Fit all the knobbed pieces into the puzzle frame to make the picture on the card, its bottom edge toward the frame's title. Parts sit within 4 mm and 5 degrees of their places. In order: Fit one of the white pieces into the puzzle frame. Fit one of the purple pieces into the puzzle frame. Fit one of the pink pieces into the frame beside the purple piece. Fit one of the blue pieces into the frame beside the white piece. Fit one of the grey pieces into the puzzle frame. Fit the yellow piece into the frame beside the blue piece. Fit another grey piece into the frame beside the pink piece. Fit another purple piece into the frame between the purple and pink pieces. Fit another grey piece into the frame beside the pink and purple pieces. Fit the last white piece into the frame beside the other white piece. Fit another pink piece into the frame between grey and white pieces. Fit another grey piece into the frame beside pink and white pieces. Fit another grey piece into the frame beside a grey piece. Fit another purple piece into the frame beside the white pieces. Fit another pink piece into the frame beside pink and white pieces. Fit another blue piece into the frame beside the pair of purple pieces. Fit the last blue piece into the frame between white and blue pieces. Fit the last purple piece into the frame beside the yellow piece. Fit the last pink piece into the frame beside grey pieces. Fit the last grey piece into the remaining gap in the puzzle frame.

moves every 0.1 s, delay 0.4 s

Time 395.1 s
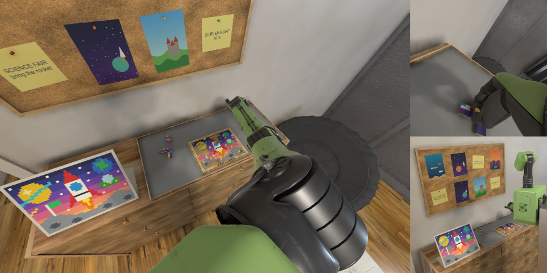C552 R561671406499600500590501543005t515537624i524557626m506556625r490541564e551606323 E460552

R500480499
R500488499500500499500
hold
R500499500500500500500
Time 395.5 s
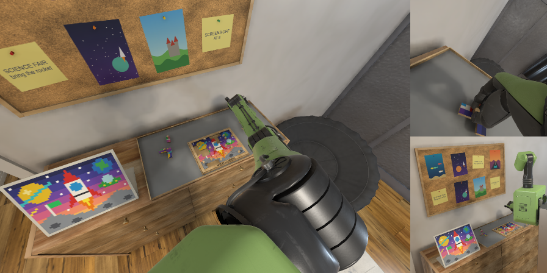C552 R561667406501600500591499542005t515537624i524557626m506556625r490541563e552606323 E460552

hold
hold
B500500504
B500500516
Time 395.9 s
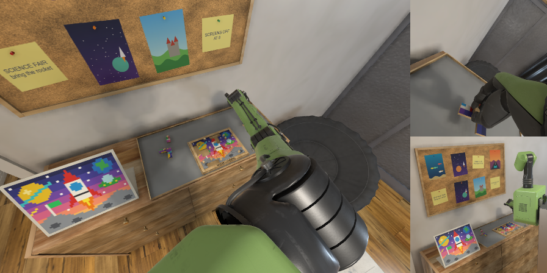C552 R561661406503600500591497542005t515537624i524557626m506556625r490541563e554605323 E460552

B500500533
R497499500 B500500549
B500500561
B500500567
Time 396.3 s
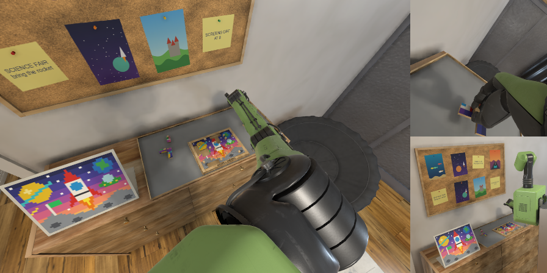C552 R561661406503600500591497542005t515537624i524557626m506556625r490541563e554605323 E460552

Ri499496499r500500499 B500500567
B500500562
B500500553
B500500539
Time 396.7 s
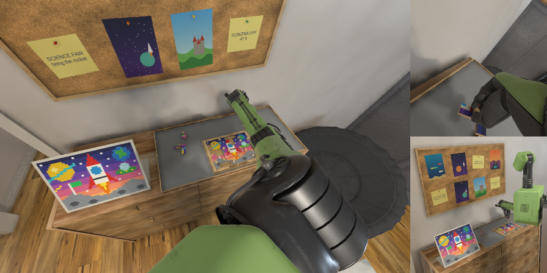C552 R560661406503600500590498543005t515537624i524557626m506556625r490541563e556605322 E460552

B500500523
R501500500 B499500510
R502500500 B495500512
B490500526
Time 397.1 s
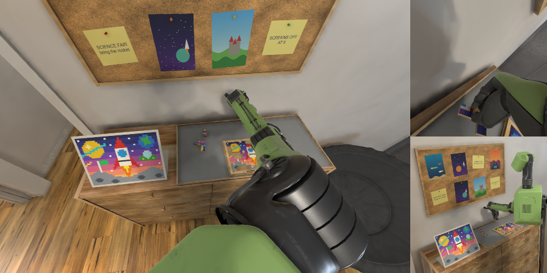C552 R561661406503600500591497542004t515537624i524556626m506556625r490541562e555605322 E460552

R499499499 B484499542
B479499555
B475499564
R499499499 B473498570
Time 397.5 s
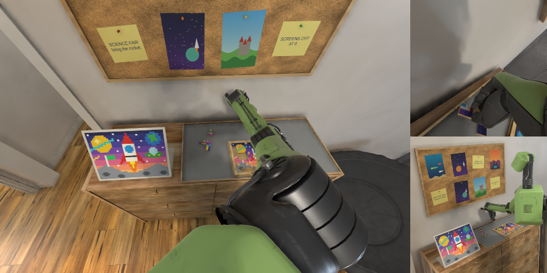C552 R561661406503600499591497542004t515537624i524556626m506556625r490541562e554605323 E460552

B472498573
B472498571
B474498567
B477499561
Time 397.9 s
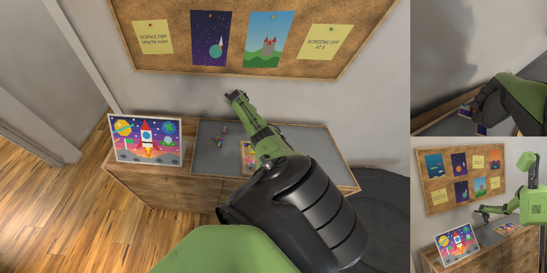C552 R561661406503600500591497542004t515537624i524556626m506556625r490541562e556605323 E460552

R500500500 B481499549
B485499538
B490499525
R501500501
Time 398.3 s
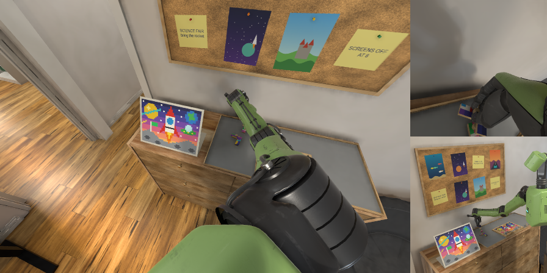C552 R560660406503600500590498543004t515537624i524556626m506556625r490541562e555605323 E460552

hold
R501501501
hold
hold
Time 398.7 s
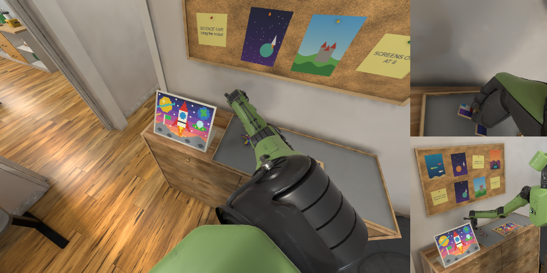C552 R561660406503600500590497542004t515537624i524556626m506556625r490541562e554605323 E460552

hold
R508500501503494497500 B500500500
R517500503506486493500
R526499503509480490500
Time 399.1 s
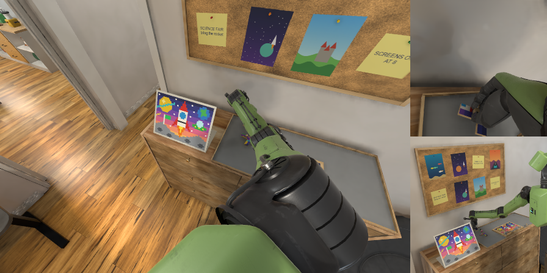C552 R561661406503600500591497542004t515537624i524556626m506556625r490541562e554605323 E460552

R530499501510476489500
R531499499510473488500
R530499496510471490500
R529500493508472492500
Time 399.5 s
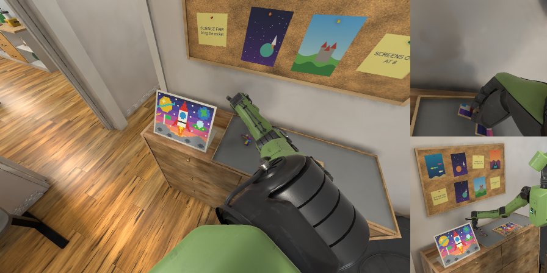C552 R566661407509599506584489554004t515537624i524556626m506556625r490541562e559606320 E460552

R528500490504472495500
R527500488500473497500
R525500486496474500500
R524500483491474502500
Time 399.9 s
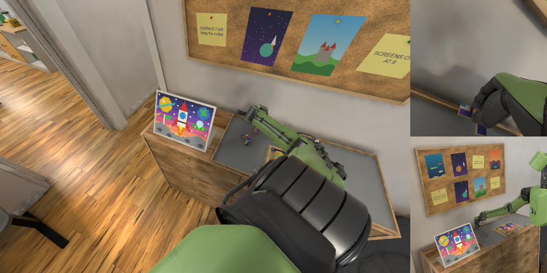C552 R580660407519595526553468579004t515537624i524556626m506556625r490541562e579602309 E460552

R522501480486475502500
R522501476483476502500
R522499473481477502500
R523498470483478502500
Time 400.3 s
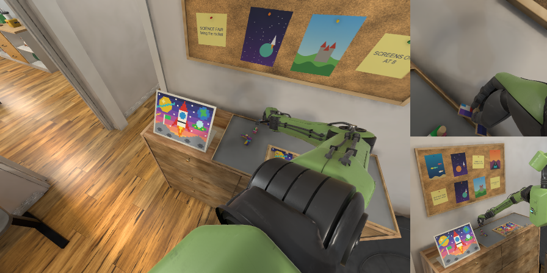C552 R591660402510595530517468593004t515537624i524556626m506556625r490541562e595584305 E460552

R524498467486478501500
R527500462491477501500
R529500456495476502500
R530501449497475502500
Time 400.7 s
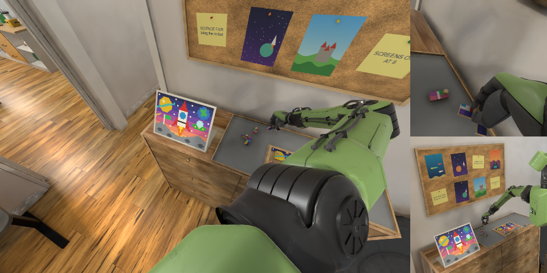C552 R600661391500600508483492598004t514537624i524556626m506556625r490541562e598567310 E460552

R527500445498474502500
R523499442498475504500
R518498442498478505500
R513498450498483504500
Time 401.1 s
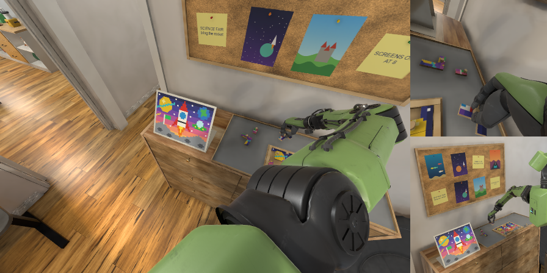C552 R612661373498600495451503587004t514537624i524556626m506556625r490541562e599568307 E460552

R508500462499488503500
R503512478501494499500
R499522492503498495500
R498517499503500495500
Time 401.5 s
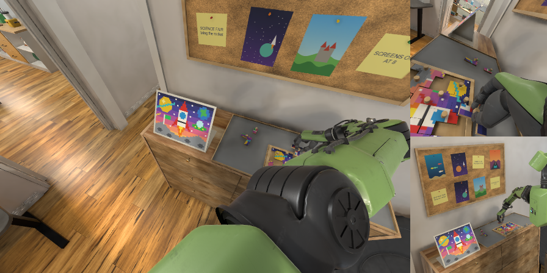C552 R622661350495600492424501565004t514537624i524556626m506556625r490541562e603572300 E460552

R499507500
hold
hold
R499500499
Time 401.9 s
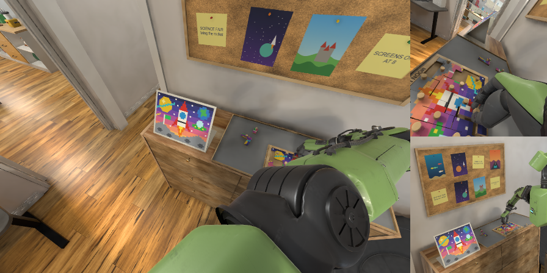C552 R623666342498600494419502559004t514537624i524556626m506556625r490541562e605574295 E460552

R499502499501500500500
R499503499
R499504499501500499500
R499504499501500499500
R499503499
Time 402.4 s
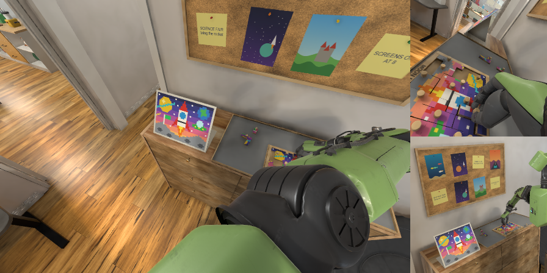C552 R623667342499600495419502559004t514537624i524556626m506556625r490541562e605574295 E460552

R499503500501500499500
R499503500
hold
hold
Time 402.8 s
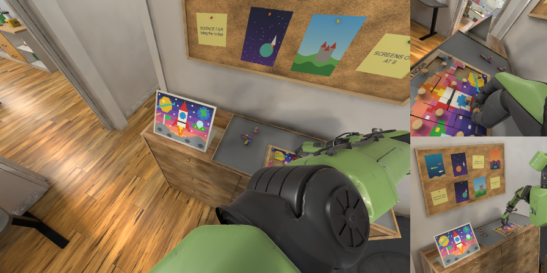C552 R623669341500600496419502559004t514537624i524556626m506556625r490541562e605575294 E460552

Rt501502499i500498499
Rt500501500i500499500
Rt500499500i500501500m500501500
Rt500498500i500502500m500503500
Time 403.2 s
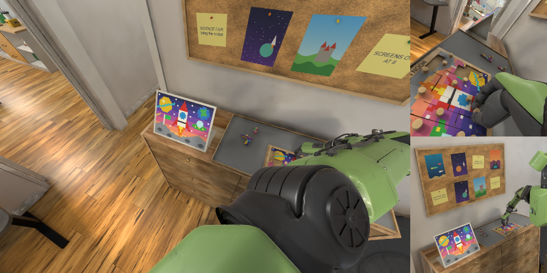C552 R623670342501600497419502559005t514536624i524556626m506556625r490541562e605575294 E460552

Rt500497500i500504500m500504500
Rt500497500m500504500
Ri500504500m500502500r500500501
Rt501499500i500502500r500500502
Rt501500500r500500503
hold
R500497500500500501500
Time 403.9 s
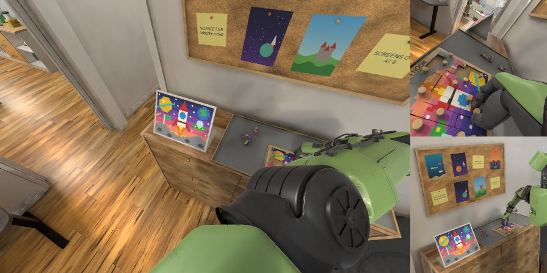C552 R623670341501600497419502559011t514533625i524559626m506560625r490541562e605575293 E460552

R501487500497500504500r500500501
R501478498495499506500t500498500i500502500m501503501
R504483487497496506500
R505493477501494505500
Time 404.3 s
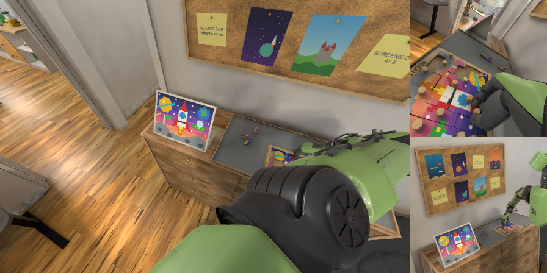C552 R623670341501600497419502559014t515532625i524561626m506560625r490540565e605575293 E460552

R504499480502495503500m500501500
hold
hold
R499499501499500500500
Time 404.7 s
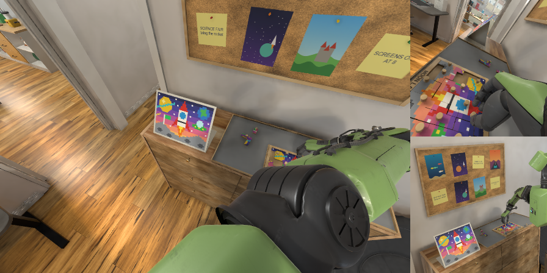C552 R624664339494600493418499557017t515531625i524563626m506562626r490540566e605574294 E460552

hold
B501500501
R500500499 B507500510
B518500526
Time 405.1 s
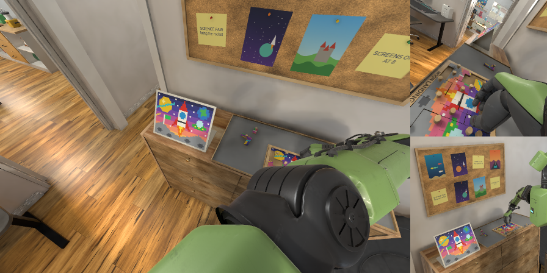C552 R624663335491599494416496553018t515531625i524563626m506563626r490540566e606575292 E460552

R497500503 B529501545
R494500506 B538502560
B543503566
R496499502 B544503565
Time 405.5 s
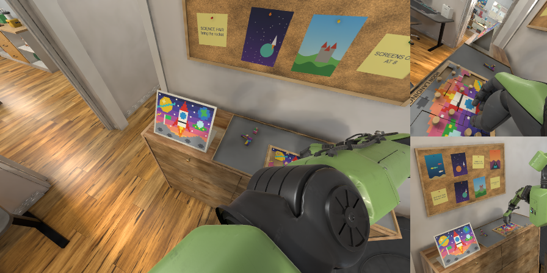C552 R624663335491599494416496553018t515531625i524563626m506563626r490540566e605575293 E460552

B539502558
B531501546
R502498494 B519501529
hold
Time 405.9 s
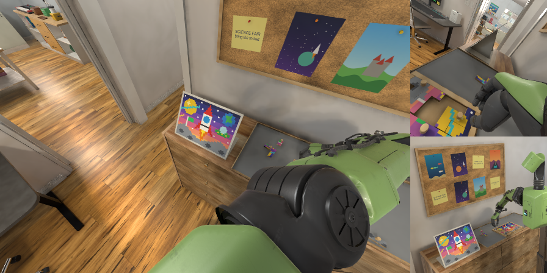C552 R624663335491599494416496553018t515531625i524563626m506563626r490540566e605575292 E460552

R504501496
R504501496
hold
hold
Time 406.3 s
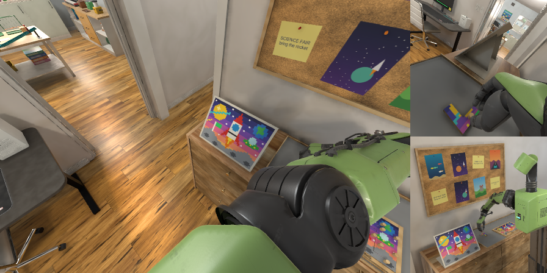C552 R625663335492599493416497553018t515531625i524563626m506563626r490540566e607575292 E460552

hold
hold
hold
R501507498501500498500 B500500500
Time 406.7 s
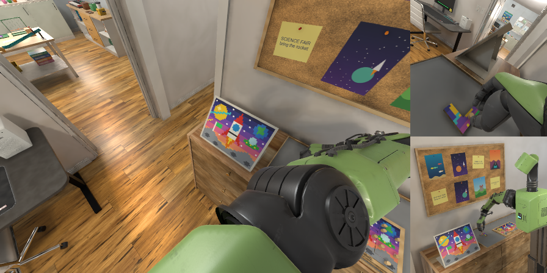C552 R624663335491599494416496553018t515531625i524563626m506563626r490540566e605575293 E460552

R500513498503500496500
R499514499503500496500
R499512500503500496500t500502500i500498500m500499500
R499510499502500497500t500504499i499497499m500498499r500500499
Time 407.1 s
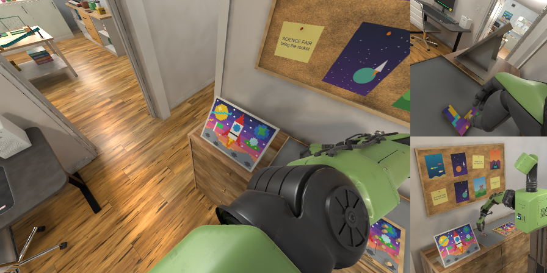C552 R624663335491599494416496553018t515531625i524563626m506563626r490540566e606575292 E460552

R500508499501500498500t500504500i500495500m500496500r500499500
R500504499501500499500t500505500i500494500m500495500
R500501500i500495500m500495500r500500501
R499500500t500504500i500493500m500494500
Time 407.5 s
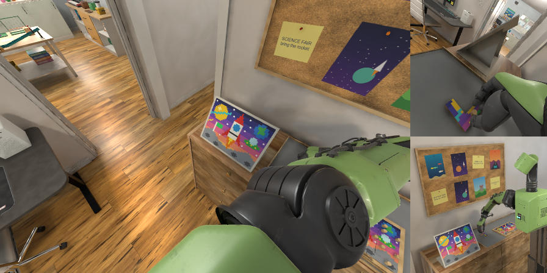C552 R625669334497600498415499553017t515531625i524563626m506563626r490540566e606576291 E460552

Rt500500499m500494500
Rt500504499i499498499m500499499r500500499
Rt501504499r500500498
R500499500r500500497
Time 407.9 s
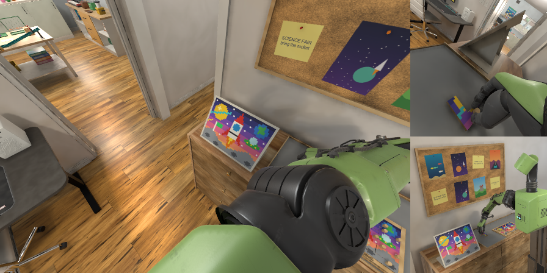C552 R625670334498600499415499553007t515536625i524557626m506558626r490540566e606576290 E460552

R500494500499500501500i500500499
R500488500498500503500
R500478500496500506500
R500472503495501507500
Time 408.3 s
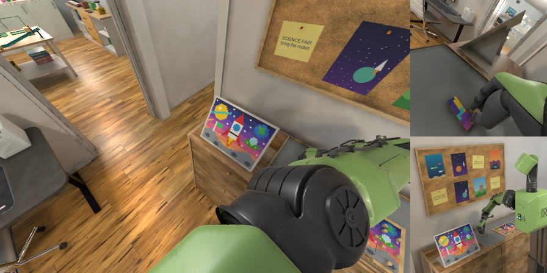C552 R624671334498600499415499553005t515536625i524555626m507557625r490540566e606577290 E460552

R495480517497502503500
R489493532500504499500
R484500544502506496500
R481500550503508495500
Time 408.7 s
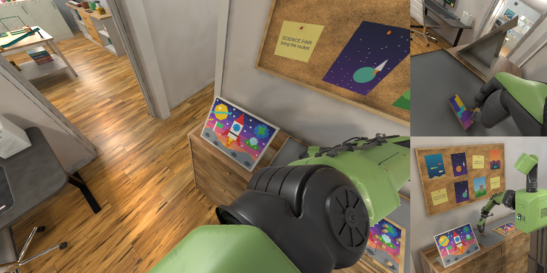C552 R625666334494600496415497553005t515537624i524556625m507557625r490540563e606576291 E460552

R478499552503510495500
R477499549503511496500
R480498540503510497500
R485498529502508498500
